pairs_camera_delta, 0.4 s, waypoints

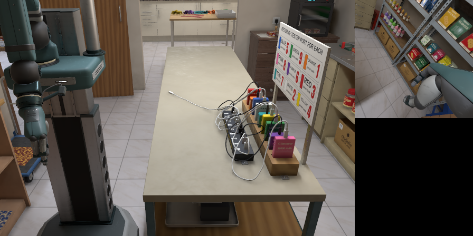R -362 105 807, 2 89 45, 31 43 -85, 17, tips 15 25 124, 15 69 125, 7 43 74. Base. Camera 639, -1 -89 -45

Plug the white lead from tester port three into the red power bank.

position x=-1 y=+0 z=+0 rotation rx=-0.2 ry=+0.1 rz=+0.1 grip=+1 thumb thumb_x=+0 thumb_y=+0 thumb_z=+0 index index_x=+0 index_y=+1 index_z=+0 middle middle_x=+0 middle_y=+0 middle_z=+0 | base forward=-121 left=+0 turn_left=+0.1
